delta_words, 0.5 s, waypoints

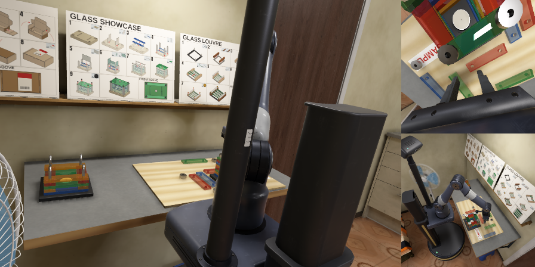R 189 376 1130, -1 100 1, -97 -1 -26, 44. Base. Camera 463, 3 26 97, 99 -14 0

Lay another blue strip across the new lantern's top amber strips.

R right 119 down 35 away 77 ccw 15 tipright 1 B500500500
